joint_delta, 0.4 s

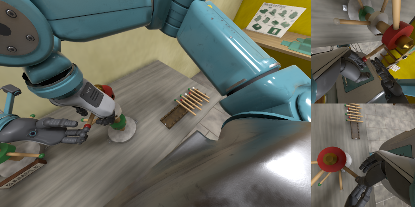R joints 115 11 -82 113 110 -96 -126, 351 13 335, 40 41 -82, -51 -64 -57, 25, tips 15 27 124, 21 67 126, 4 67 126. L joints 65 44 -56 108 135 -83 116, 333 53 337, -56 -79 25, 22 15 96, 20, tips 15 -29 124, 19 -65 126, 4 -64 125. Torso joints 296. Base. Head -36 53. Camera 129 -41 584, 49 -36 -80, -59 -81 0

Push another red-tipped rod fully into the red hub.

R496511499500496498488501t500500500i500499500m500500500 L503486500483491507489499t500500500i505501500m500500500 B500500500
